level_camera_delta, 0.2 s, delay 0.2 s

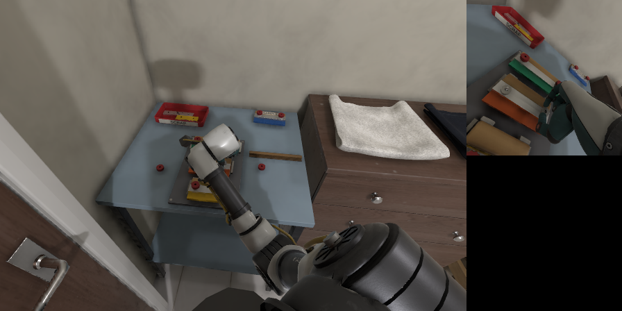R -25 563 512, 0 100 0, 10 0 99, 7, tips 18 31 107, 18 60 108, 7 46 63, -10 42 56, -22 42 51. Base. Head -39 44. Camera 611, 1 72 70, 100 -2 0

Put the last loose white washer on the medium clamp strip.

R501513500500500500501t500499500i500501500m500500500r500499500l500500500 B500500500 E501500
